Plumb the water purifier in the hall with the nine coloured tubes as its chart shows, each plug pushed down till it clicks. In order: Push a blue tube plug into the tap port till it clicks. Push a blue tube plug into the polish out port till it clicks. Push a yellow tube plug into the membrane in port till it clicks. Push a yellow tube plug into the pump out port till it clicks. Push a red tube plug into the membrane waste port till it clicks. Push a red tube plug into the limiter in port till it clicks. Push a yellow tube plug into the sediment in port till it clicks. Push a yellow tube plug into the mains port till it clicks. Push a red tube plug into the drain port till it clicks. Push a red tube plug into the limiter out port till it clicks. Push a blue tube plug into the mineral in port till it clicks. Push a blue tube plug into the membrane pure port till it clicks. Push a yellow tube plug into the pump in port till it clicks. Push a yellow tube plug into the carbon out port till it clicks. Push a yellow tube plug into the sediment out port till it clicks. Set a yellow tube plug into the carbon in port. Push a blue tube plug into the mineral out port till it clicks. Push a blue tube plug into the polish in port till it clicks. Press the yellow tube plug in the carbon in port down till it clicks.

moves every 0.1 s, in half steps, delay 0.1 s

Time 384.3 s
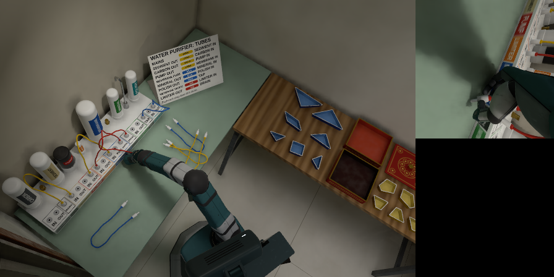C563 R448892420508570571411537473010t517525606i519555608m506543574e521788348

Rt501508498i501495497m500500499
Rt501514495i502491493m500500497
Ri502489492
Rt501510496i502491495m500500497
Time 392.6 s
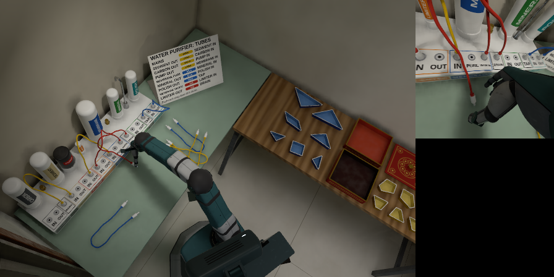C563 R449877408493590456477541588050t515502624i515591625m506543575e524787350

hold
R500498500500500500500
R500500500
hold
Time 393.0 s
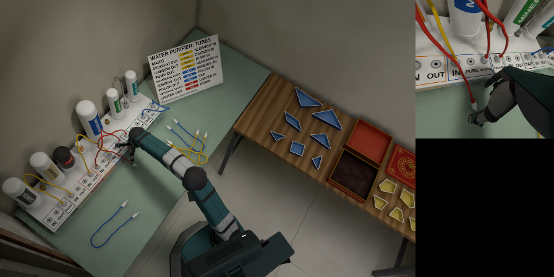C563 R446877410494588452482546587050t515502624i515591625m506544575e520792353

hold
hold
hold
Rt501505497i500492490
Rt502511489i501488483
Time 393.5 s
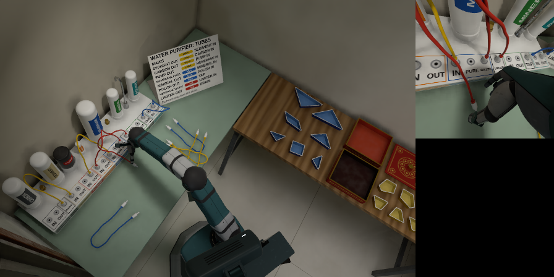C563 R446877410494588452482546587047t515504624i515588624m506544575e520792353

R502500499500498500500t501512483i501490483
Rt500509486i501491491
Rt500509492i501491498
Rt499503499i500499499m500500499
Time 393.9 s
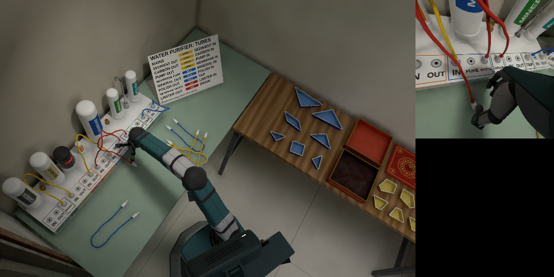C563 R446877410495588452481546587028t516516608i516575608m506544575e520792353

R500500500500498500500t500508498i501493498m500500497
R502500499t500503499i500498500m499500500
R502502499502498499500m500500501
R504504499502496501500t501501500i500500501
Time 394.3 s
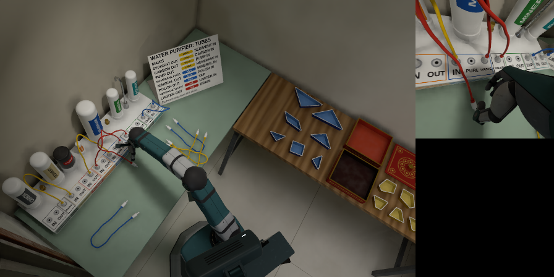C563 R446877410496588453480546587018t516523606i517569607m506543573e520792353

R504506499502494501500i500497499
R504506499502492499500t501506498i502492497m500500497
R505510496504490499500t500501500i500501500m499500500
R507514494504486501500
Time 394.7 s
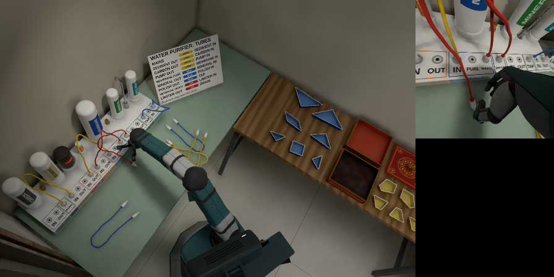C563 R447878410498589454476544586013t517526605i518565606m506544573e520791353

R509514493504486501500i499504502m500500502
R507514494504486501500
R505516496504488501500
R505518495504488501500
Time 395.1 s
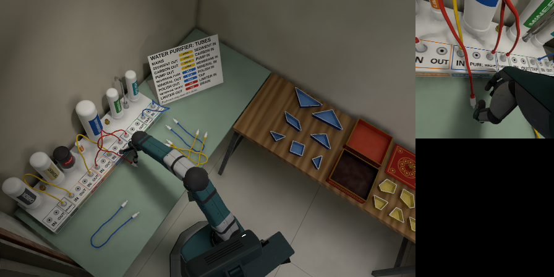C563 R449882409502591458466541585017t517525606i517569608m506543575e521790352

R505520495504490501500
R503518495502492501500
R502518493502492499500
R500520494502494499500
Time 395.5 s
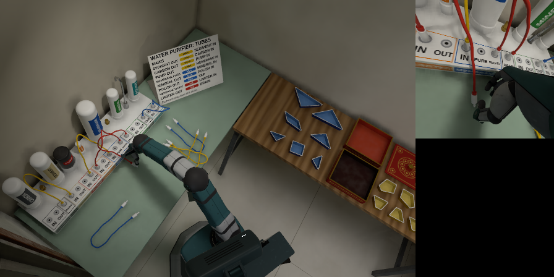C563 R450886408505592460461539584017t517525606i517569608m506543575e521790352

R500522494502496499500
R498522492500496500500
R494522487500496500500
R491520482500496500500
